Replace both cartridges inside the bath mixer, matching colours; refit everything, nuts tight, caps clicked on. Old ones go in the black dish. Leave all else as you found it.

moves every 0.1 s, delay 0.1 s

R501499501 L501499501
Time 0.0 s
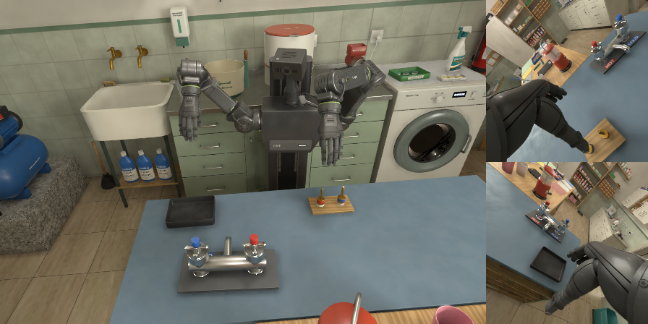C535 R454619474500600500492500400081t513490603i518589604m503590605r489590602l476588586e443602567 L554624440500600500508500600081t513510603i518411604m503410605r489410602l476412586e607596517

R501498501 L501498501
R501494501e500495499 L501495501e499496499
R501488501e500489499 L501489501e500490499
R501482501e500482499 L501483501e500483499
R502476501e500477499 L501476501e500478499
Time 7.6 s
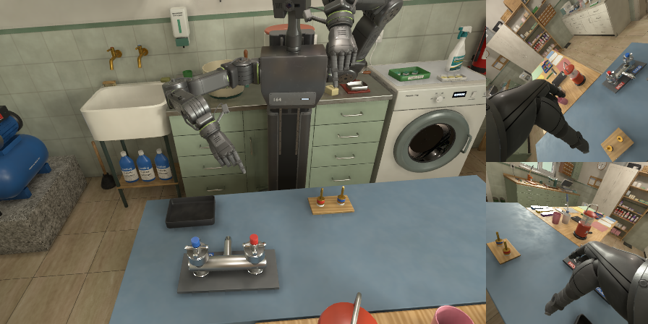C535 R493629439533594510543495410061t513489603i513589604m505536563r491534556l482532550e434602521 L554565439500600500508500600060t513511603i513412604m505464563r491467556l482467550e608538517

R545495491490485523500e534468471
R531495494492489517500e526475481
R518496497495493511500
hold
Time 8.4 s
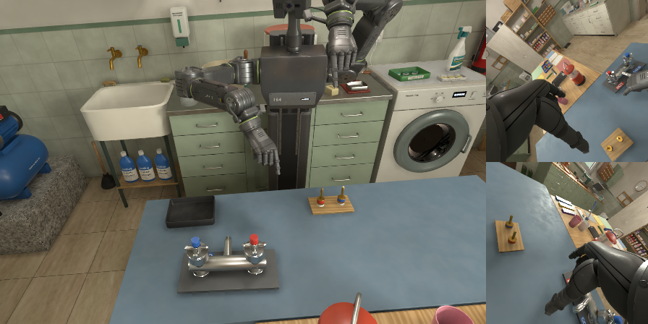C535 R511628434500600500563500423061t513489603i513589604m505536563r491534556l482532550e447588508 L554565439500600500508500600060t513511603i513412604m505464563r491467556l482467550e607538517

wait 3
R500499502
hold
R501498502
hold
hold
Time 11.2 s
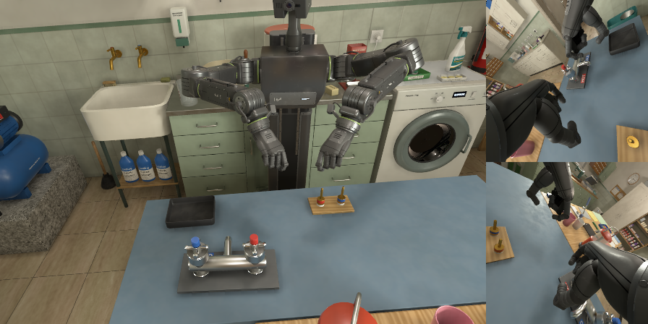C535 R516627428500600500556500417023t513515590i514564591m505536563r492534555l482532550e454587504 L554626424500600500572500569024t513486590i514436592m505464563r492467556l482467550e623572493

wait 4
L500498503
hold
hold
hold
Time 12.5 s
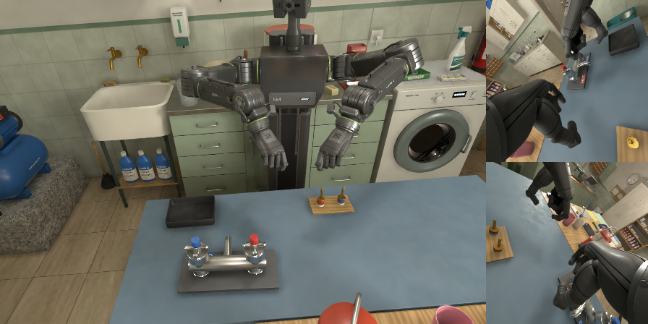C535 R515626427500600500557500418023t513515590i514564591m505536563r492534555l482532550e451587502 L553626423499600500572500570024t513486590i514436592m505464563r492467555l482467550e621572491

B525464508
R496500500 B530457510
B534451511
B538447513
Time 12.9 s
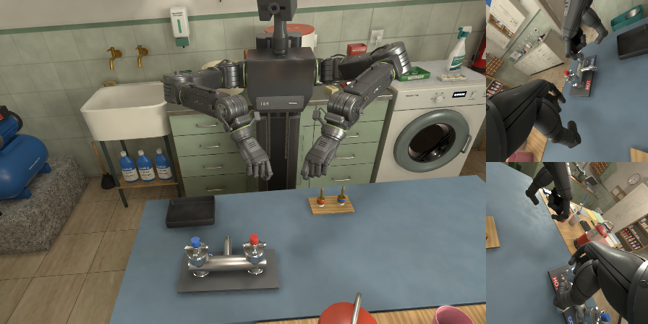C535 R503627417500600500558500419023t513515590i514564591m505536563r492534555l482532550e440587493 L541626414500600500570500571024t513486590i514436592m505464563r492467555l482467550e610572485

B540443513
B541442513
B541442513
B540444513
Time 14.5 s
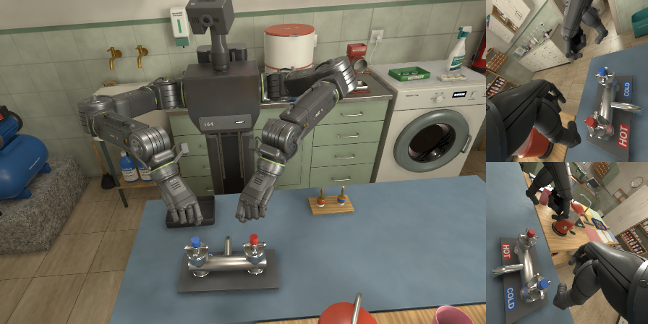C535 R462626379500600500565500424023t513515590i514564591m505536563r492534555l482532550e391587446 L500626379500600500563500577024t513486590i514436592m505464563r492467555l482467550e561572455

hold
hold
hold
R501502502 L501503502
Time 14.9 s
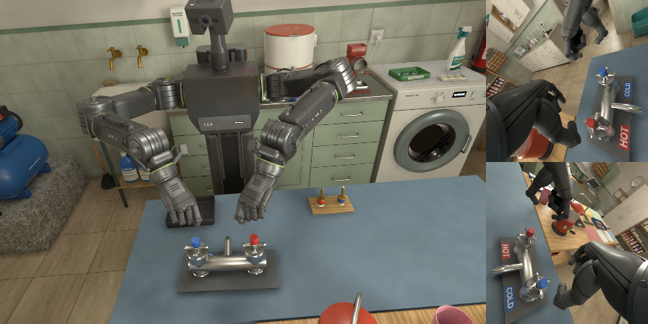C535 R462627378500600500565500424023t513515590i514564591m505536563r492534555l482532550e391587446 L500626379500600500564500577024t513486590i514436592m505464563r492467555l482467550e561572455

R501507501 L501508502
R501517501 L501518502
R501525501 L501525502
R500528502 L501528502500499500500
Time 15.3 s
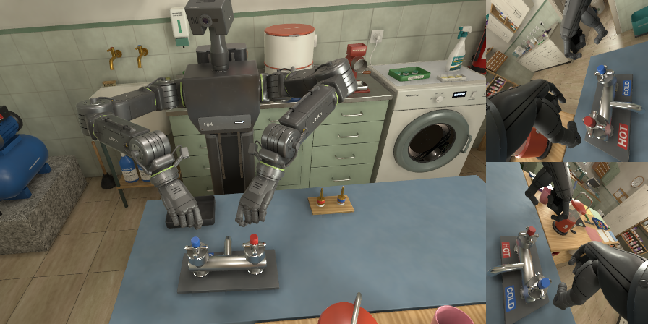C535 R462631378500600500565500424023t513515590i514564591m505536563r492534555l482532550e391589446 L500631379500600500563500577024t513486590i514436592m505464563r492467555l482467550e561574454

R500526502500499500500 L501526502
R500519502 L500520501
R500513501 L500513501
R500506501
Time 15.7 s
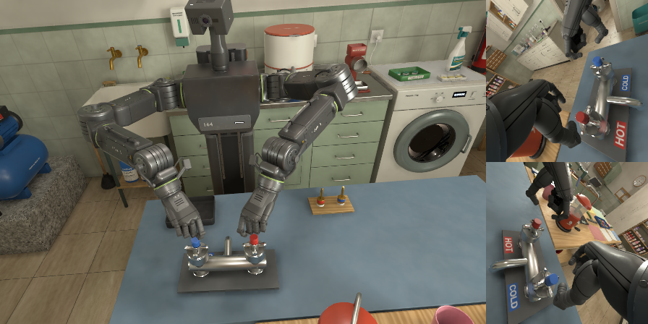C535 R462639378500600500566500425023t513515590i514564591m505536563r492534555l482532550e390593445 L500639379500600501563500578024t513486590i514436592m505464563r492467555l482467550e561577453

L500502502
hold
hold
L500499501
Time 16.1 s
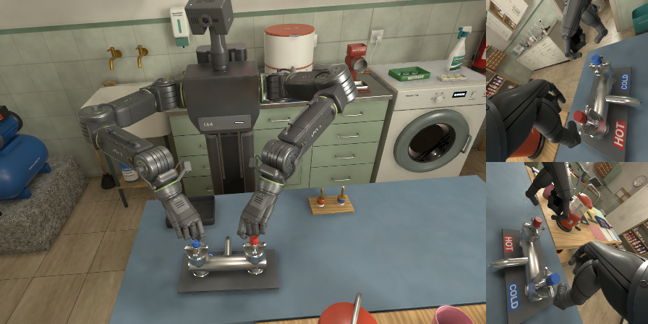C535 R462639378500600500566500425023t513515590i514564591m505536563r492534555l482532550e390593445 L500639379500600500563500578024t513486590i514436592m505464563r492467555l482467550e561577453

hold
R500502501t501504500i501495500r499500500 L500502501t500496500i500505500
R500508501 L500508501499500500500e497502498
R500515502 L500515501t501496500i501505500e497505497
R500521501t500502500i500496500 L500521501i501505500e496507496
R500521501i500496501 L500521502t501498500i501505500
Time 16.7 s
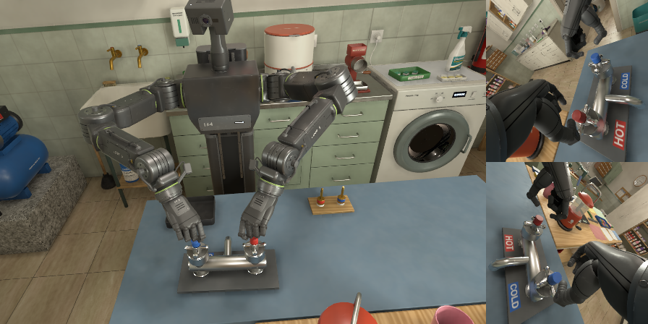C535 R462642378500600500566500425018t514518590i514559591m505536563r491534555l482532550e390594445 L500642379500600500563500578018t513482590i514441592m505464563r492467555l482467550e561577453

R500517501t500502500i500496500 L500518502t500497500i500505500
R500511501t500503500i500495500 L500511502t500497500i500505500
R500505502t501504500i501495500 Lt500496500i500505500
Rt501504500i501495500 Lt500496500i500501500
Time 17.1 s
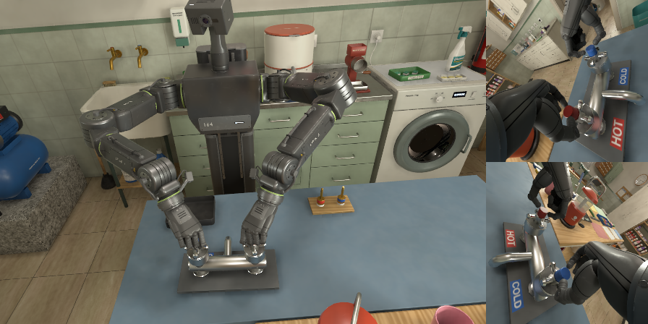C535 R462648378500600500566500425012t514521590i515554591m505536563r491534555l482532550e390597445 L500648379500600500563500578011t514479590i515447592m505464563r492467555l482467550e560580452

Rt500499500i500495500 Lt500499499i500503498m500500499
R500500501t500503499i500496498m500500499 Lt501494497i502508495m500500498r500499498l500500498
Rt501508497i502492495m500500497r500500498l500500498 L500501501t501489495i502513493m500500497r500500497l501500498
Rt501513495i502488493 Lt501488495i502513493m500500497
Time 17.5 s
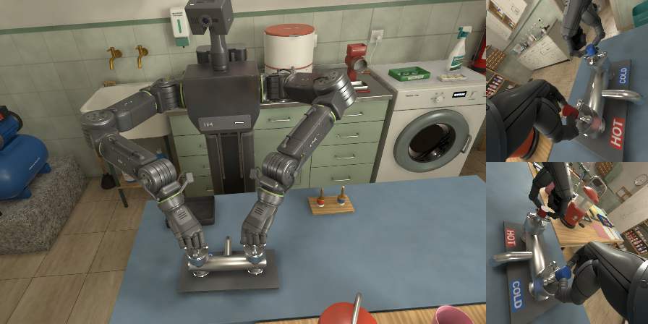C535 R462649378500600500566500425009t514522590i515551592m505536562r491534555l482532550e390597445 L500648379500600500563500578008t514477590i515448591m505464561r492466554l482467549e560580451

Rt501513495i502488493m500500497r500500497l501500498 Lt501487495i503514493m500500497r500500498l501500498
Rt502514494i503486492m500500497l501501498 L500500501m500500497r500500498
R500499501r500500498 L500499501r500500498l500500498
Rm500500497r500500498l500500498 L500497501m500500497r500500498l500500498
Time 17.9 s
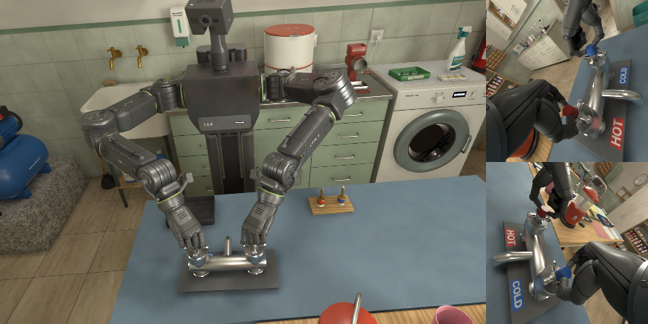C535 R462648378500600500566500425008t514524590i515552592m505537558r492534552l483533547e390597445 L500648379500600500563500578008t514476590i515448592m505463557r492466551l483467547e560580451

R500498501r500500498l500500498 L500496501
L500495501m500500498r500500498l500499498
R500497501m500500498r500500498l500501498 L500494501m500500498r500499498
L500494502
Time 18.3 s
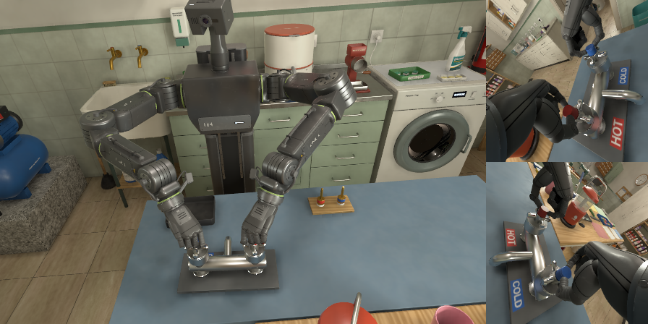C535 R462648378500600500566500425008t514524591i515552592m505537556r492534550l482533545e390597445 L500648379500600500563500578008t514476591i515448592m505463555r492467550l482467545e560580452

R500496501 L500493502
R500495502m500501498r500501498l500501499 L500493502t502487493m500499499r500499499l500499499
R500494502 L500493502
R501493502e503494499 L500494503t502485492i503515491l500499499
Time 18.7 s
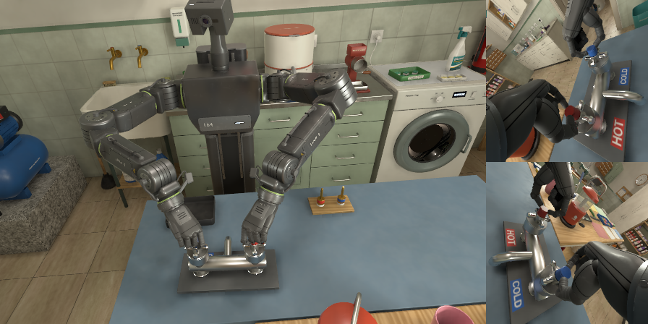C535 R462648378500600500566500425008t514524591i515552592m505537553r492534548l482535543e390597445 L500647379500600500563500578007t514476591i515449592m505463553r492465548l482465544e561579452

R501492502e503494499 L500493503
R501492502r500501500 L500492503r499499499
R501492502 L500491503
R501492503 L500494503
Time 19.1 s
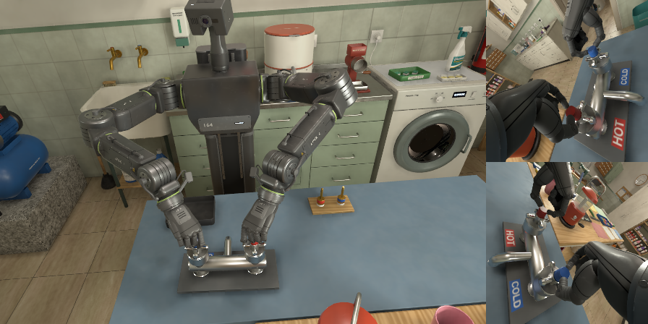C535 R462647378500600500566500425008t514524591i515551592m505538553r492535547l482535543e390595445 L500645379500600499563500578007t514476591i516450593m505462553r491464547l482465543e561578452

R501493502 L500497502t502487493i502513492
R501492502 L500497502t501492495i501509495
R500494503 Lt501493496i501508496
R500496502
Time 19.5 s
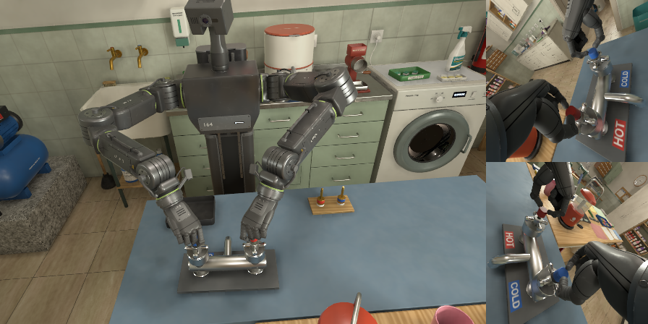C535 R462645378500600500566500425008t514524591i515551592m505538553r492535547l482535543e390595445 L500644379500600499563500578007t514476591i515449593m505462553r491464547l482465543e561578452

Rt501512494i502488493r500501499
R501496501t502513493i503487492
Rt501509495i502490495
Rt500506497i501494497
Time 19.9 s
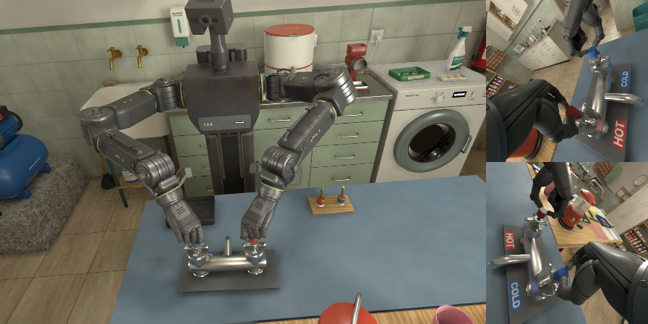C535 R462644378500600500566500425008t514524591i515551592m505538553r492536547l482535543e390594445 L500644379500600500563500578007t515476591i515449593m505462553r491464547l482465543e561578452

R500499502
hold
hold
R500493501 L501493502
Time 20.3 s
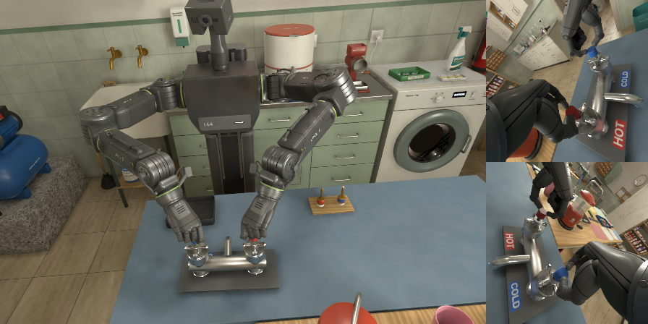C535 R462644378500600500566500425008t514524591i515551592m505538553r492536547l482535543e390594445 L500644379500600500563500578007t515476591i515449593m505462553r491464547l482465543e561578452

R498488500t501504497i501495497 L503488501t500495497i501506497
R488489497 L512489497
R477497493t500503498i501496498m500500501r500500501 L523497493t500496498r500500501
R465514489l500500501 L535514488i501505497m500500501
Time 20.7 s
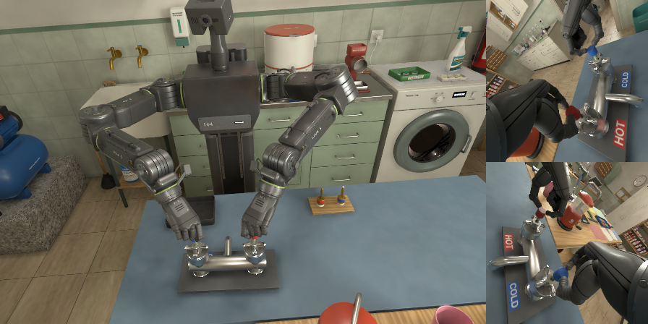C535 R461641378500600500566500425008t515525591i515551592m505538553r492536547l482535543e390593445 L501641379500600500563500578007t515476591i515449593m505462553r491464547l482465543e562578453

R459529485t500502499m500500502r500499501 L541529485l501501501e514528500
R457541484r500499501 L543541484m500500502r500500501e511533498
R458548485 L542548485
R463551487t500503498i501495497 L537551487t500495497i501506497
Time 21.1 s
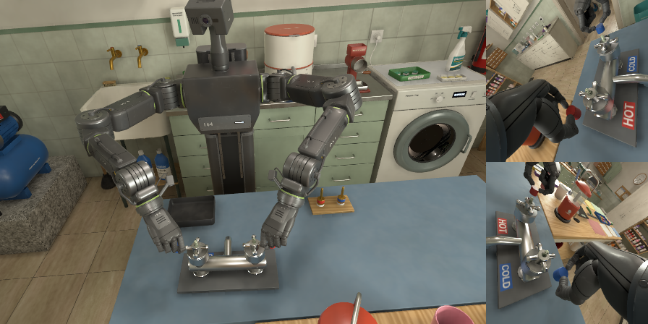C535 R449648373500600500566500425008t515524591i515551592m505538554r492535548l482535544e385599447 L513648374500600500563500578007t515476591i515449592m505462554r491464548l482466544e566585453

R468552490t500504498i501494497m500500499e500527502 L532552490t500494497i501507497m500500499r500500499
R477549493r499501499e504524500 L523549493l500499499
R485544496499501501500t500505497i501493497l500500499 L515544496t501493497i502508496m500500498
R493535499t500506497m500500499 L507535498r500499499
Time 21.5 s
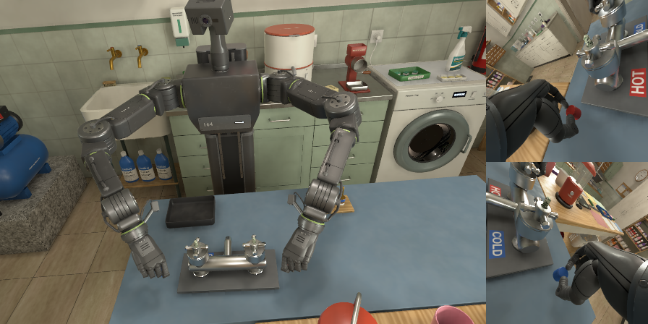C535 R437668368500600501566500425008t515524591i515551592m505538554r491536548l482535544e385610448 L525668370500600500563500578007t515476591i515449593m505462554r491464548l482465543e568601452

R497526500r500500499 L503526500
R499517501 L501518501t500493497
R500511502 L500511502
hold
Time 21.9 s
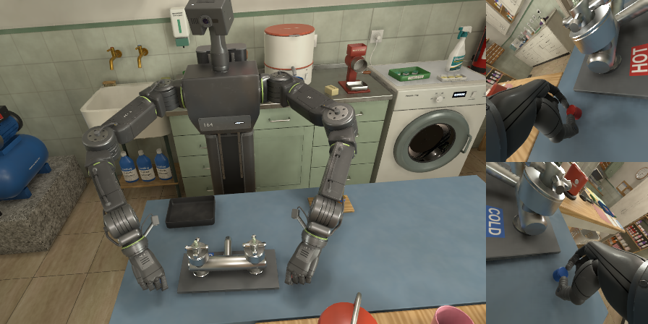C535 R436677368500600500566500424008t515524591i515551592m505538553r491536547l481535543e386613448 L527677369500600500563500578007t515476591i516449593m505462553r491464547l482465543e567606452

R500502501 L499502502
hold
hold
hold
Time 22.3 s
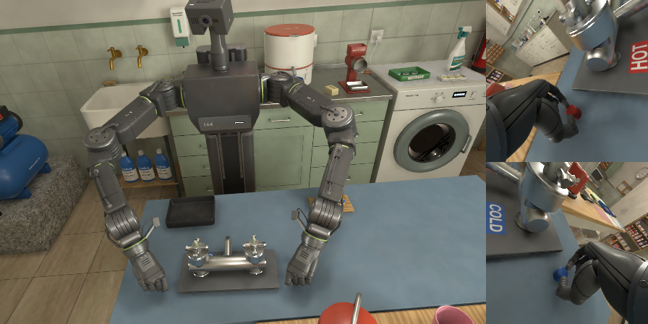C535 R436677368500600500565500424008t515524591i515551592m505538553r491536547l481535543e386614448 L527677369500600499563501578007t515476591i516449592m505462553r491464547l482465543e566606452

Rt500503498i501496498 Lt500496498i500504498
R500502501t500500501i500499500 L500502501t500499500i500500501
Rt500499500i500501500 Lt500501500i500499500
Rt500498500i500502500 Lt500502500i500498500
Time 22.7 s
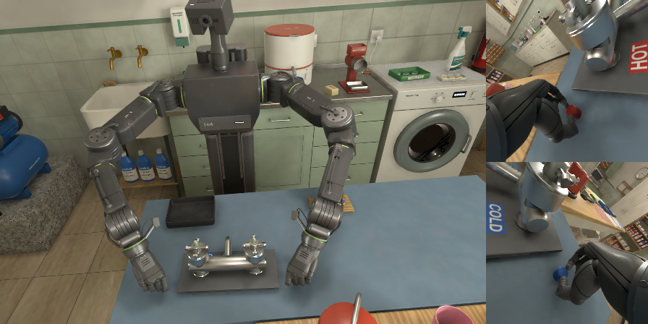C535 R435677368500600499565500424008t515524591i515551592m505538553r491536547l481535543e386614448 L527677369500600499563501578007t515476591i516449592m505462553r491464547l482465543e566607452

R501501501t500497500i500503501 Lt500503500i500497500
R501498501t499496500i499503500 L499498501t500504500i500497500
R501491502t498492500i498510500m500499503r500500502l501499502 L499491502t499509501i499490500m500501504r500502502l500501502
R500481502500499500500t498488501i498514500m500499506r500499503l501498503 L500481502t498512500i498486499m500501506r500501502e501489500
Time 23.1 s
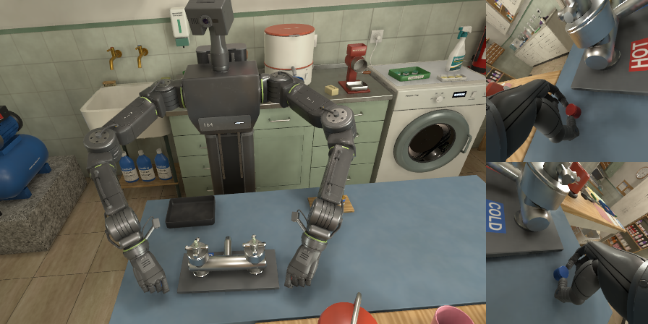C535 R436678368500600500565500424013t515521591i515554592m505538553r491536547l481535543e386614448 L527678369500600500563500578012t515479591i516446592m505462553r491464547l482465543e566607451

R500466502500497500500t498491500m500499506r500497504l501499504 L499466503500503500500i498487499m500501506r500502505l501502505e503481501
R502452502500493500500m500500505r500499505 L498452502500506500500t499504499i498493499m500500505r500500504l500501503e503476502
R507441504500485500500t500499499i500502499m500500504l500500502 L493441504500515500500m500500504r500500503l500500503
R514436507500476500500r500501503 L487436507500523500500r500500502l500500501
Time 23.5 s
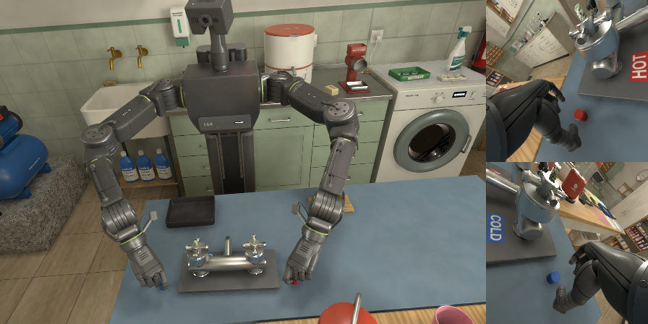C535 R436669368500600500568500426030t512510591i513568592m505536560r491534552l482533547e385610448 L526669369500600500565500576030t513490591i513432591m505464560r492466552l482467547e568601452

R525438512500470500500r500500502l500500501 L476439512500530500500l500500501
R535445516500468500500l500500501 L466445516500532500500r500500502l500500501
R544458519500468500500l500500501e526486486 L456457519500533500500e478489490
R548469520501468500500r500500501l500500501 L451469521501533500500r500500501e472493488
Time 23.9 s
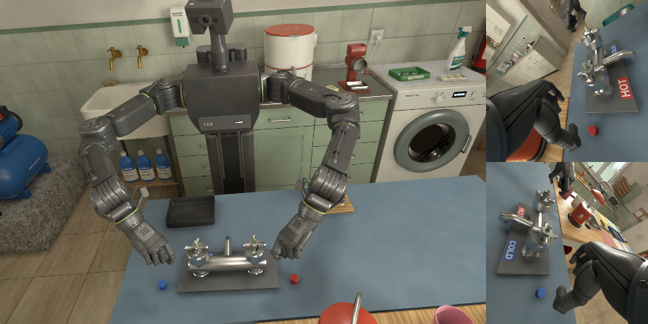C535 R444647372499600499588500453030t513510591i513568591m505536562r492534555l482533548e389602446 L518647373500600499586500550030t513490591i513431591m505464562r492466554l481467549e566594451

R546481519501468500500 L454481520501533501500r500501501l501500501e468498486
R539489517501468500500l501500501 L460490518501532501500
R529495513500474499500 L471495513500526501500
R519498510500480499500 L480497509500519500500l500501500
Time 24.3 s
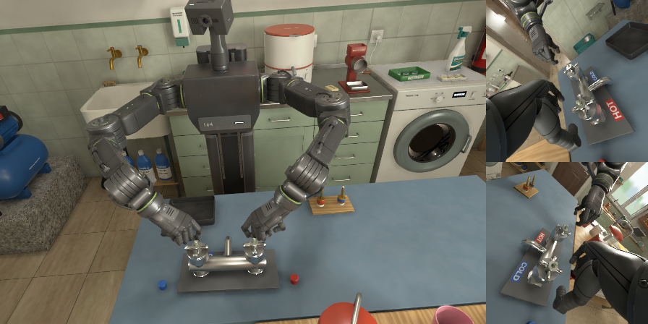C535 R459641377499600500599501489030t513510591i513568591m505536562r492534556l482533549e399601441 L503641378500600500599500515030t513490591i513431591m505464562r492466555l482467550e556594447

R510499506 L490498506500511500500
R504499504500495500500 L495499504
hold
hold
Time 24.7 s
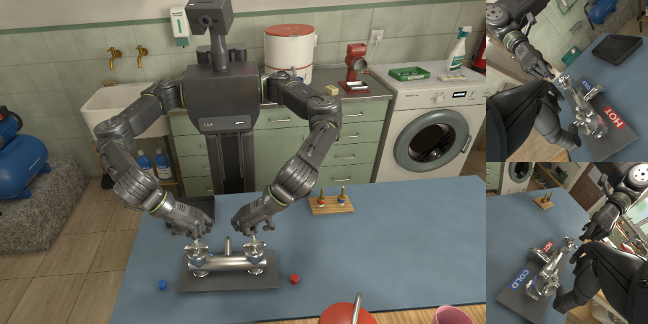C535 R462640379500600500600500502030t513510591i513568591m505536562r492534556l482533550e402602440 L500640380500600500600500502030t513490591i513431591m505464562r492467556l482468550e553595446

hold
Lt500500501i500499502
Lt501503506i499495508
Lt501510511i499488512
Lt500517511i500485510
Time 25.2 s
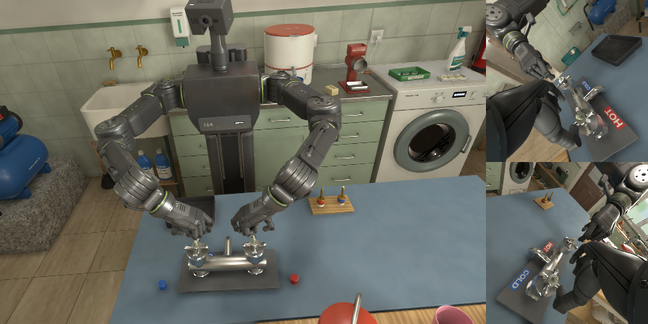C535 R462640379500600500600500502030t513510591i513568591m505536562r492534556l482533550e402602440 L500640380500600500600500502037t514494597i512424600m505464562r492467555l482468550e553595446

Lt501516506i501489504
Li501493500
Lt499505500
hold
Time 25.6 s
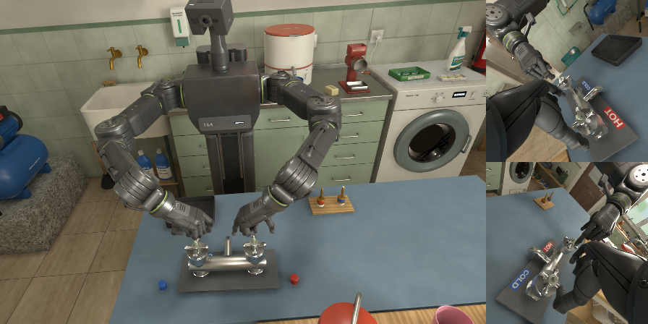C535 R462640379500600500600500502030t513510591i513568591m505536562r492534556l482533550e402602440 L500641380500600500600500502059t514509603i512412604m505464562r492467555l482468550e553595446

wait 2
Ri500501501
Rt501498505i499504507
Rt502492511i499511512
Rt500485512i500517511
Rt500483507i501514505
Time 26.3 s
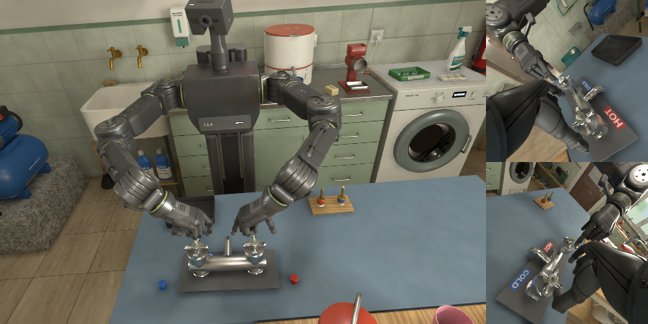C535 R462640379500600500600500502045t514502601i512582604m505536562r492534556l482533550e402602440 L500640380500600500600500502061t512511603i512411604m505464562r492467555l482468550e553595446

Rt501488502i501507500
Rt499494500
Ri500501500
hold
